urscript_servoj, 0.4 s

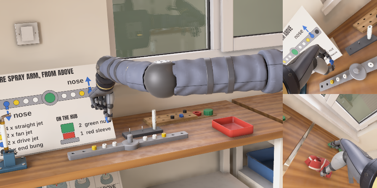R joints 87 40 -62 108 -118 98 -122, 559 -155 1052, 0 0 -100, 100 0 0, 96, tips 15 -12 123, 21 106 124, 4 106 125, -13 107 122, -28 104 102. L joints 80 84 -81 67 94 -51 -7, 522 665 908, 1 0 -100, -98 -19 -1, 11, tips 15 -29 124, 15 -64 125, 6 -45 62, -10 -43 56, -22 -42 51. Torso joints 617. Base. Camera -806 761 1314, 96 -16 -24, -18 -98 -6
servoj([1.5237, 0.6982, -1.0904, 1.8824, -2.0628, 1.7132, -2.1213]) # right
rq_move(0) # right
set_thumb([0.015, -0.012, 0.123]) # right
set_index([0.021, 0.106, 0.124]) # right
set_middle([0.004, 0.106, 0.125]) # right
set_ring([-0.013, 0.107, 0.122]) # right
set_little([-0.028, 0.104, 0.102]) # right
servoj([1.3936, 1.4669, -1.4165, 1.1738, 1.6449, -0.8934, -0.1289]) # left
rq_move(226) # left
set_thumb([0.015, -0.029, 0.124]) # left
set_index([0.015, -0.064, 0.125]) # left
set_middle([0.006, -0.045, 0.062]) # left
set_ring([-0.010, -0.043, 0.056]) # left
set_little([-0.022, -0.042, 0.051]) # left
set_torso([0.617])
set_base([0.000, 0.000, 0.0000])

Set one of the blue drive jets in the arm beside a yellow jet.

servoj([1.5234, 0.6990, -1.0905, 1.8828, -2.0626, 1.7126, -2.1215]) # right
servoj([1.3124, 1.5312, -1.4082, 0.9849, 1.9004, -0.8946, -0.4726]) # left
rq_move(255) # left
set_thumb([0.016, -0.040, 0.121]) # left
set_index([0.017, -0.054, 0.122]) # left
set_middle([0.006, -0.045, 0.063]) # left
set_ring([-0.010, -0.044, 0.055]) # left
set_base([0.000, 0.000, 0.0003])
